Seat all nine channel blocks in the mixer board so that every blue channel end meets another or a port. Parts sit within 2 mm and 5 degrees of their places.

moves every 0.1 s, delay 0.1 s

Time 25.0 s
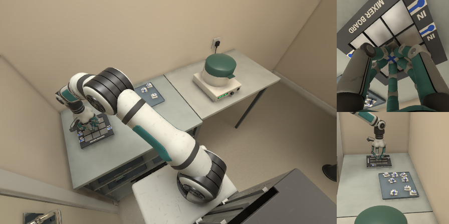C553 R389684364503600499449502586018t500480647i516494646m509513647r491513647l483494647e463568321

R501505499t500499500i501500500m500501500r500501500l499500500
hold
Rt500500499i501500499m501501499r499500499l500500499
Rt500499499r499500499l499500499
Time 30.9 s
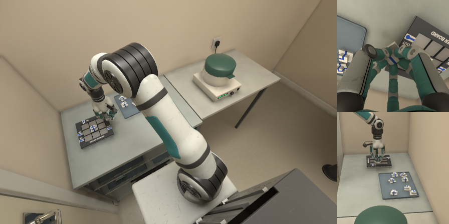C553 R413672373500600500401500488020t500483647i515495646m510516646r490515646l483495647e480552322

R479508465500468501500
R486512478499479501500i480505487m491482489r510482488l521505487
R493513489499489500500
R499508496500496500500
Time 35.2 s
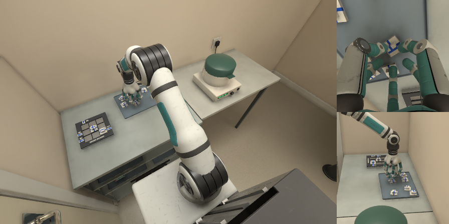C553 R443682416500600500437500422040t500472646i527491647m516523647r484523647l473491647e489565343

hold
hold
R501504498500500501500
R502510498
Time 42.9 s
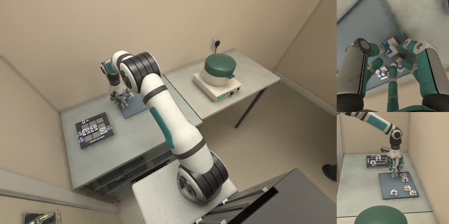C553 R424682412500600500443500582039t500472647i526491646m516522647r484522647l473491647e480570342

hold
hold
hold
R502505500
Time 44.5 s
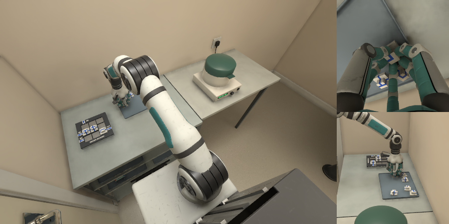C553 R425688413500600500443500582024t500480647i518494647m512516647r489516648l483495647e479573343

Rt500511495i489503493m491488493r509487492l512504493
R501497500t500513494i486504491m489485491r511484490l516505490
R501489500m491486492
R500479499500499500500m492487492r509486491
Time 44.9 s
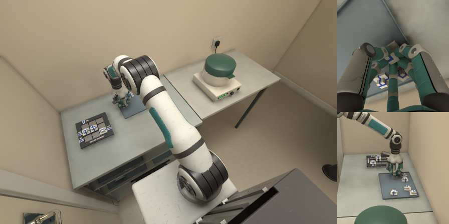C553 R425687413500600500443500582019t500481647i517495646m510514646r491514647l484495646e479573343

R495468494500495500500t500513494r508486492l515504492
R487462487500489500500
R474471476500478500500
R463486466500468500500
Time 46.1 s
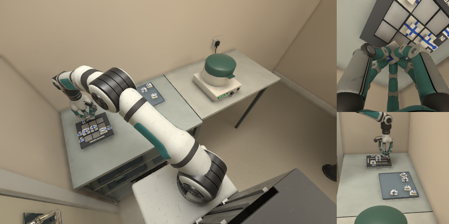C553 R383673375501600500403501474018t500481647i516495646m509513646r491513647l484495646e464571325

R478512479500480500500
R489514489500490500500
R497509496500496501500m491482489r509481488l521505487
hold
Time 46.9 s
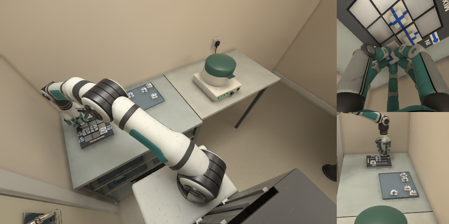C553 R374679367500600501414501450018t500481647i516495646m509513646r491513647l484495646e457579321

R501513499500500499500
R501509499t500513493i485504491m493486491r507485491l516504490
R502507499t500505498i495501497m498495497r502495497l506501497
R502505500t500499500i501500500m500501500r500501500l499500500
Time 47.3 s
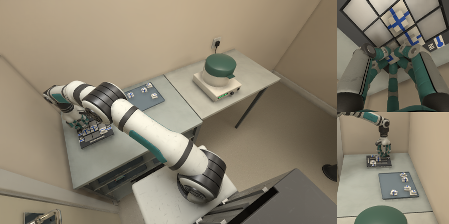C553 R374684367502600501414502450019t500481647i517494646m510514646r491514647l484495646e456581322

R501502500
Rt500499500m501500500r499500500
Ri500500499m501500500r499500500l499500500
Rt500497499i502499499m502502499r498502499l497499499
Rt500496499i504499499m503503499r497503499l496499499
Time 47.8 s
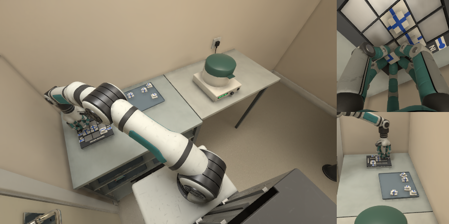C553 R374685367502600501414502450024t500478647i519494646m511515647r490515647l481494646e456582322

Ri503499500m502503500l497499500
Rt500499500m501501500r499501500
Rt500501500
Ri503499501
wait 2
R502489500i503499502
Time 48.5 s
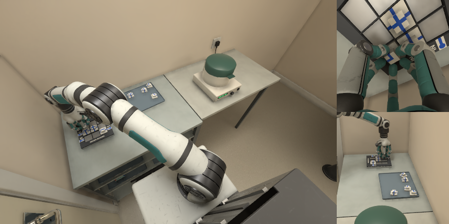C553 R374685367502600501414502450028t500476647i521493645m513517646r488517646l479493646e456582322

R503479502
R513475513i500500501m501501500r499502500
R525479526t500498500i501500499m502503500r497503500l498499500
R535486538t500496500i503499499m504505500r496505500l495498500
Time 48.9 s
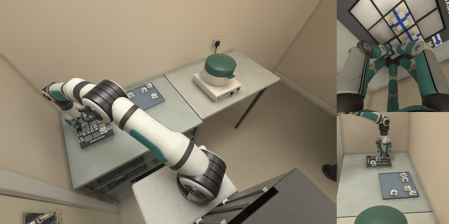C553 R376679370501600501414502450029t500476647i523492647m513518646r488518646l479493646e458578322

R540494544t500496500
R542499546
R542499546500500501500
R542499545
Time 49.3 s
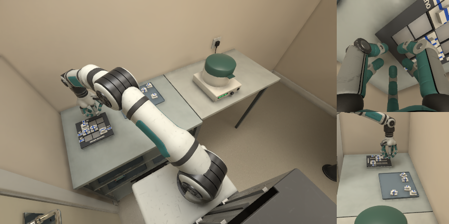C553 R391675388501600500414501450039t500472647i526491646m516522646r484522646l474492646e466573330

R542499545500501500500
R541499546
R541499546
R542499546
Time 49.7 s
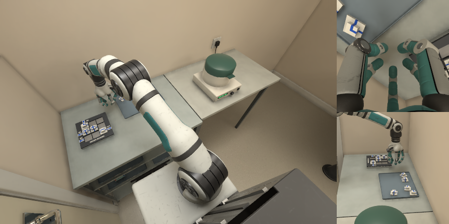C553 R409675408500600500413500450040t500472647i526491646m517522646r484523646l474491646e474574339

R542500545500500501500
R538505541
R533510536
R522515523
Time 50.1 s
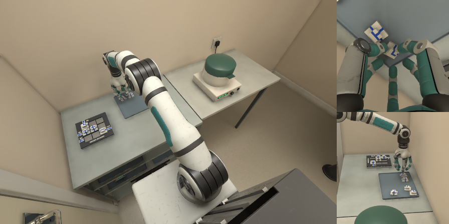C553 R427677429500600499413499450040t500472647i526491646m517522646r484523646l474491646e482582351

R511516511
R504510503
hold
hold
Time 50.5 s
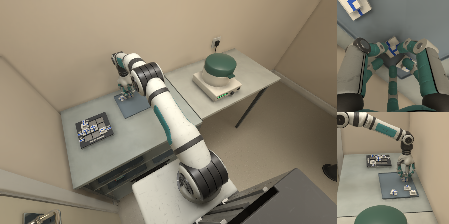C553 R432683434500600499413500450040t500472647i526491646m517522646r484523646l474491646e483586353

hold
R502505498
R502510498
R502511499
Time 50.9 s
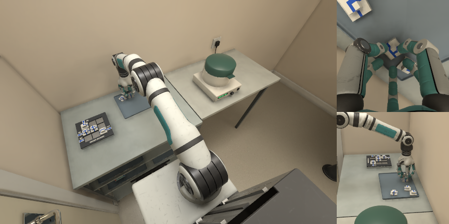C553 R432684434500600500413500450040t500472647i526491646m517522646r484523646l474491646e483586353

R501508499t500502500r500499500l501500500
R501505499t500505500i496501500m498497500r502497500l504501500
Rt500505500
Rt500505500m498497500r502497500l504502500
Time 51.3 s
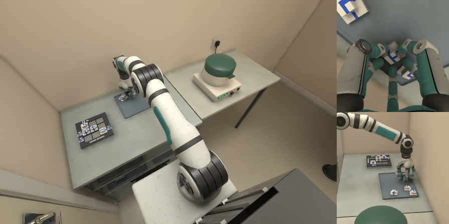C553 R432688434500600500413500450034t500476647i524492646m515521646r485521646l476492647e483587353

Rt500505500i496502500m497497500r502497500l505502500
Rt500505500i496502500m498497500r502497500
Rt500505500m497497500r502497500l505501500
Rt500505500i496501500m498497500r502497500l505501500
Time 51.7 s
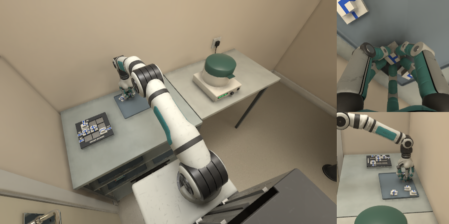C553 R432688434500600500413500450026t500481647i520494646m513518646r487518646l480494647e483587353

Rt500500499i496501500m497496500r499500500l505501500
Rt500500499i496501500m501500500l500500499
Rt500502499i499500500m499499499r501499499l502501499
R502498500t500508497i493502496m495493496r506492496l510503495
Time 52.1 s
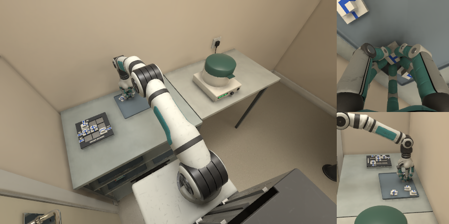C553 R432688434500600500413500450026t500482647i517494647m513517647r487518647l482494647e483587353

R501490500t500513494i486504492m490486492r510486492l518506491
R500479499i486504492m490486492l517505491
R496468494m491487492r507488493
R491463486m492488492
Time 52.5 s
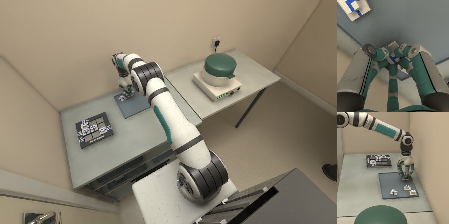C553 R431682433500600500413500450021t500483647i517495646m511516646r490516646l484495647e483585352

R481471473
R471485461
R465495455
R465498454500499500500
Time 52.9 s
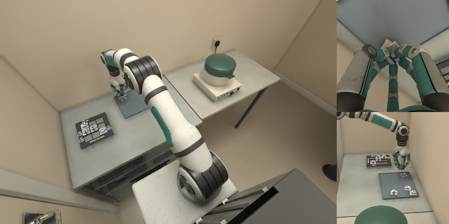C553 R419672418500600500413500450021t500483647i516495646m511516646r489516646l484495647e479573343

R465499455m493488493r505488493l515504491
R466498455
R465499455
R465499454
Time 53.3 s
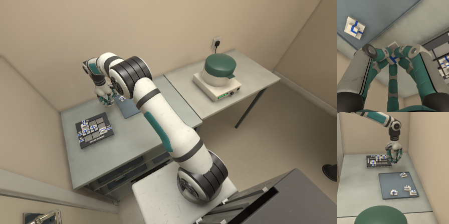C553 R406672401500600500414500450021t500483647i516495646m511516646r489516646l484495647e474570336

R466499454
R466499456499499500500
R469503459
R474508465
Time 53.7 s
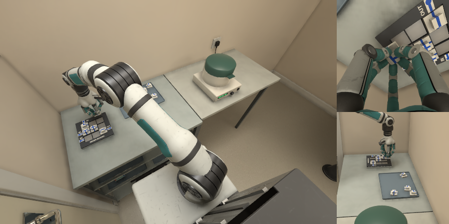C553 R389673380500600500414500449021t500483647i516495646m511516646r489516645l484495647e466569326

R483512477i486504492m494487493r504488494l515503492
R492513488
R498509496500500501500
hold
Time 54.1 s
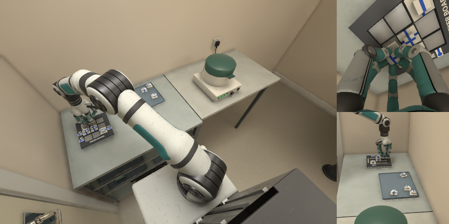C553 R384678373500600500414500449021t500483647i516495646m511516646r489515646l484494647e463572324

hold
R502498499
hold
R501499499
R501504500501499499500
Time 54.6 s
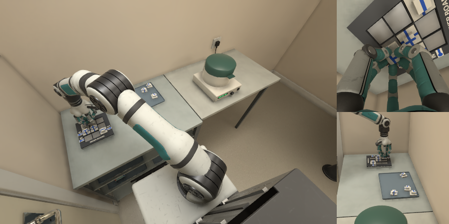C553 R384678373500600500414500449021t500483647i516495646m511516646r489515646l484494647e462572324

R501510499501499498500
R501512499501500498500
R501510500t500509496i489503494m496490495r503491496l512503494
R501507500t500503499i496501498m499497499r501497499l504501498
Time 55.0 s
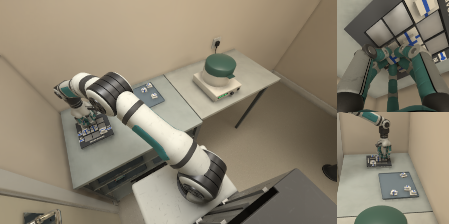C553 R384683373502600501414503448021t500483647i516495646m511516646r489515646l484494647e461575324

R501505499t500499500i501500500m500501500r500501500l499500500
hold
Rm501500499r499500499
R502500500t500499500i501500500m501500500r499500500l500500499
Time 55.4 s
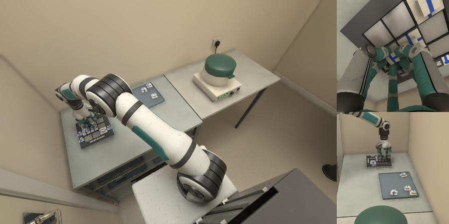C553 R384685373502600501414503448025t500481647i518494646m512517646r488517646l482494647e460576324

Rt500497500i503499500m502502500r498502500l498499500
Rt500496500i504499500m502503500r498503500l497499500
Rt500498500i502499500r498502500l497499500
Rm501500500r499500500
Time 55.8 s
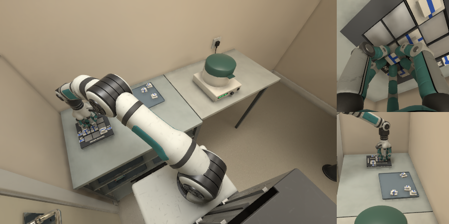C553 R384685373502600501414503448031t500478647i520494646m514520646r486519646l479493647e460576324

Rt500500499m499499500r501499500
Ri502499500m499498500r502498500
hold
Rl501500500
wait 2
R501488499i502500501
R503478502
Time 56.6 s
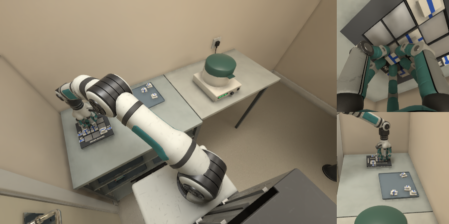C553 R384685373502600501414503448028t500478646i520493645m513518646r488518646l479493647e460576324

R512475516501497501500i500500501l499500500
R523479531501494501500t500498500i501499500m501502500r498502500l497499500
R531487543501492501500t500494500i504498500m503504500r496505500l494498500
R535495549501491501500r496505501
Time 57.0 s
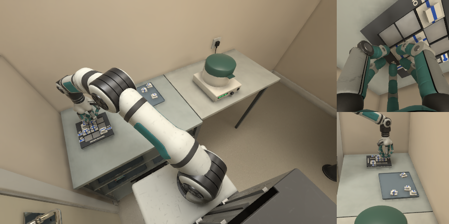C553 R389676380501600502417502445029t500477646i522493646m513518646r487518646l478493647e465571326

R536499552501490501500
R536499552501490501500i502500500m502502500
R537499551502491501500
R537500550502491501500
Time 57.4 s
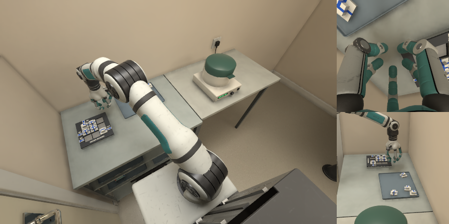C553 R405675404499600503427502432040t500472646i526491646m516522646r484522647l473491647e474572338

R534504547502491501500
R529510541502492501500
R519515527502495501500
R510516513501498501500
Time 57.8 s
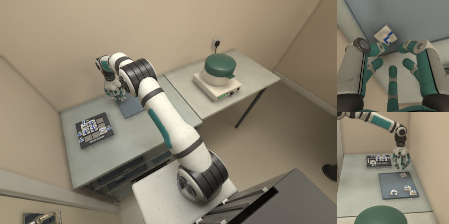C553 R417678422497600505435502424040t500472646i526492646m517523646r484522647l473491647e478577345

R504510504
hold
hold
hold
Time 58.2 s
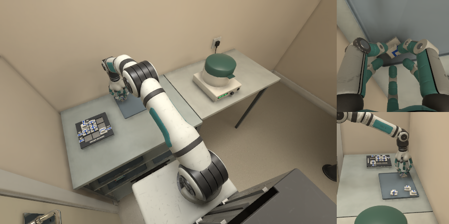C553 R419683426496600506436502423040t500472646i526492646m517523646r484522647l473491647e478580347

R502505499500499499500
R502511499
R502512499500499500500
R501508500t500501501i499500501r501498500l502501500
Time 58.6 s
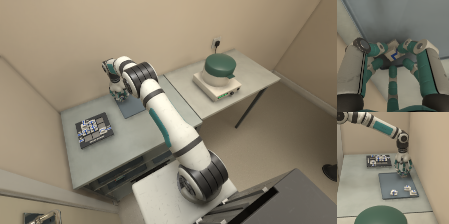C553 R419686426497600506437503422040t500472646i526492646m517523646r484522647l473491647e478582347

R501504500t500504501i496501501m498497501r503496500l505502500
Rt500505500r503496500l505502500
Rt500506500i494502500m497496501r503496500l505502500
Rt500506500i494502500m496495500r503495500l506502500
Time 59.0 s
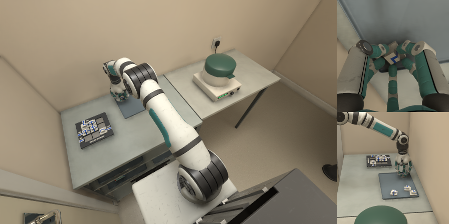C553 R419688426497600506437503422032t500477647i523493647m515520647r486519647l478493647e478583348

Rt500506500i494502500m496495500r503495500l506502500
Rt500506499i494502499m496494499r504495499l506502499
Rt500501499i493502499m496495499r501499499l506502499
Rt500504498i494502497m497495497r503495497l505502497
Rt500510495i487504493m492489493r508489493l513504493
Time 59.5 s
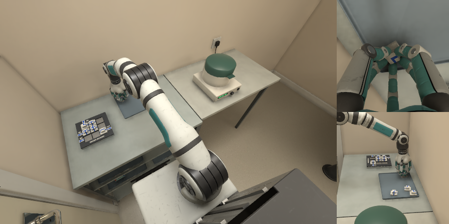C553 R419688426497600506437503422023t500481647i517494648m511516648r489516647l482494648e478583348

Rt500516492i481506487m489483488r512483488l520506487
R502498500t500517491i479507486m488482487r513482487l522507486
R501489499t500516491r511482488
R500479498i480506487l521505487
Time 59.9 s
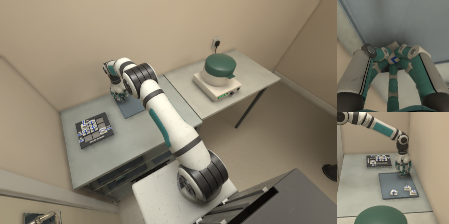C553 R419687426497600506437503422019t500482647i516495647m510515646r491515646l484495646e478582347

R497467492500501500500
R493463484500503500500r510482488
R484471469500507500500
R476486455499510500500
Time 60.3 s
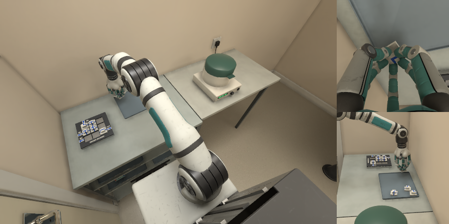C553 R417676422497600506436503423019t500482647i516495647m509515646r491514646l484495646e478575344

R472495449499511499500
R472498448500511499500
R473499448500510500500i479505487m490482488r509482488
R474499449500510500500
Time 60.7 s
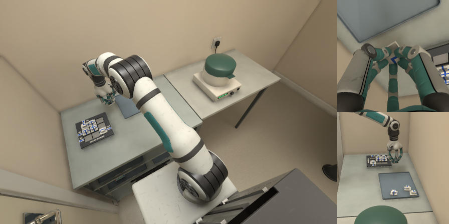C553 R406672402499600506425503434019t500482647i516495647m509515646r491514646l484495646e474567334

R475503453499510500500
R478507459499509500500
R487512473499506500500
R494514486500503500500
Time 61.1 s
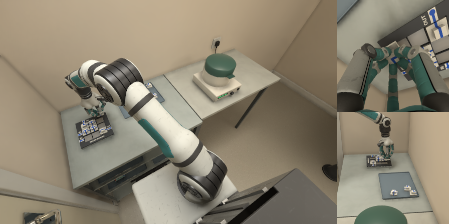C553 R395674382500600506416503446019t500482647i516495647m509515646r490514646l484495646e469565325

R498509495m491482489r508481489
hold
hold
hold
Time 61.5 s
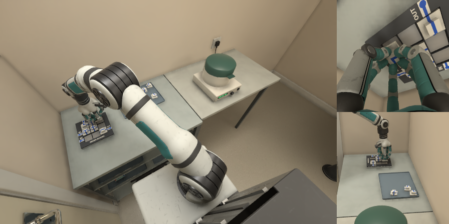C553 R393678378500600506415504448019t500482647i516495647m509515646r490514646l484495646e467566324

hold
R502505500
R503511500500499501500
R503512500
R501509500t500512493i484504491m494486492r506486492l517504490
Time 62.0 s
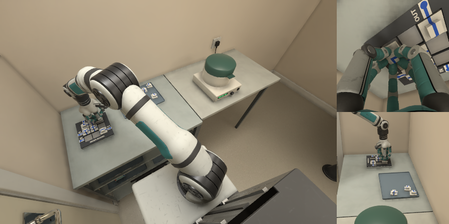C553 R393681378500600506415503448019t500482647i516495647m509515646r490514646l484495646e467567324

R501507499t500504498i494501497m498495498r502495498l506501497
R501506499501500500500t500499500i501500500m500501500r500501500l499500500
hold
Rm500500499r499500500
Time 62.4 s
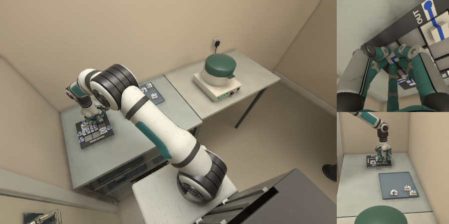C553 R393685378500600507415503447021t500481647i517495647m510515647r490515647l482494647e466569325

Rt500500499i500500499m501500500r499500500l500500499
Rt500497499i503499499m502502499r498502499l498499499
Rt500496500i504499500m503503500r497503500l496499500
Rr497503500
Rt500499500i503499500m501501500r499501500l498499500
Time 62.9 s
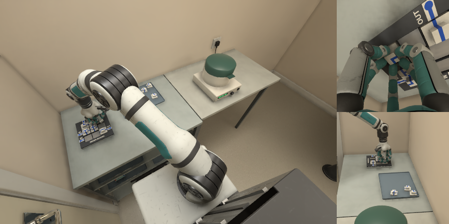C553 R393685378500600507415503447029t500477647i520494646m512518646r487518646l479494646e466569325

Ri501499500m501500500
hold
hold
R501488500
R503478502
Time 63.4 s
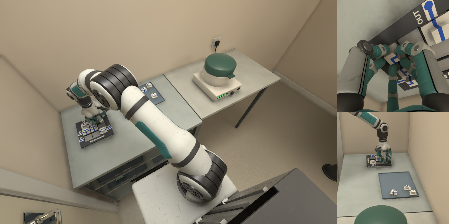C553 R393685378500600507415503447030t500477646i522493646m513519646r487518646l478493646e466568324

R515475514500501501500
R528480528500503501500t500498500i502499500m502502500r498502500l498499500
R537488539500504501500t500495500i505498500m503504500r497504500l495498500
R541495544499504501500
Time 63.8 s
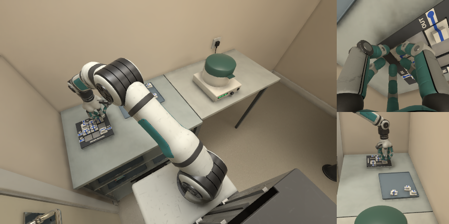C553 R401676387499600507413502450032t500476646i523493646m514519646r486519646l477493646e473563328

R544498546499504501500i503499500
R544499547500504500500
R544499546501504500500
R544499546500504501500
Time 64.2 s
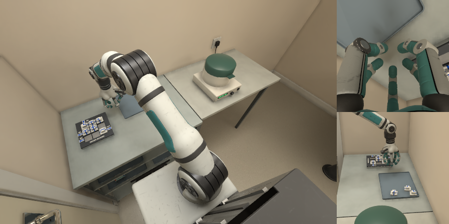C553 R419675407498600506411501455040t500472646i526491646m516522646r484522646l473491646e481564337

R544499547500504501500
R544499547500504501500
R543499546500504501500
R543500545500504501500
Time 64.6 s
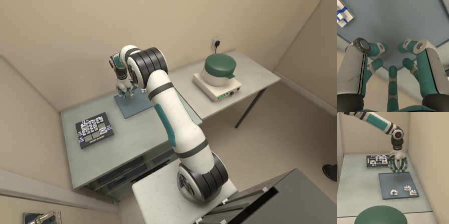C553 R437675427497600505408499461040t500472646i526491646m516523646r484522646l473491646e489569347

R541505542501504500500
R536510538501503500500
R524515525500502500500
R512516512
